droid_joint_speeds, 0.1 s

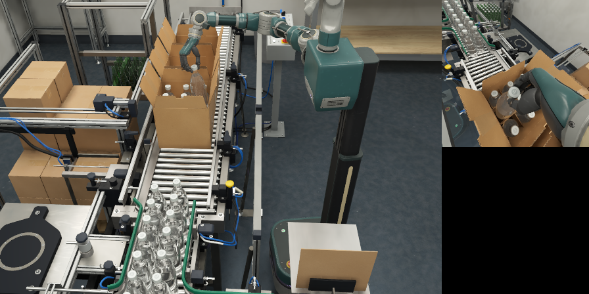R joints 67 69 -59 75 111 -76 -18, 547 -373 394, -26 30 -92, 88 45 -10, 17, tips 15 32 124, 20 66 126, 4 63 124, -13 60 121, -28 62 110. Torso joints 833. Base. Camera 522 1422 1436, -3 -76 -65, -100 7 -3

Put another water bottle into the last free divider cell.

[-0.06, 0.02, -0.01, 0.06, 0.01, 0.07, 0.00, 0.98, 0.000, 0.000, 0.000, 0.000, 0.000, 0.000, 0.000, 0.000, 0.000, 0.000, 0.000, 0.000, 0.000, 0.000, 0.000, 0.000, 0.000, 0.000, 0.00]
